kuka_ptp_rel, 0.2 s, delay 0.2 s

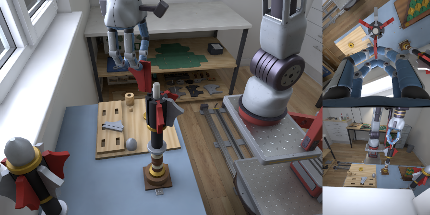R joints -15 13 88 1 83 -46, 776 131 429, -6 0 -100, 49 87 -3, 2, tips 18 -10 145, 18 8 145, -18 7 146, -18 -3 146. Torso joints 365. Base. Camera 790 617 686, -13 -77 -63, -99 16 1

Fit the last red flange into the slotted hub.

PTP_REL {A1 0.01, A2 0.08, A3 0.67, A4 0.00, A5 -0.76, A6 -0.02}
GRIP(0.0)
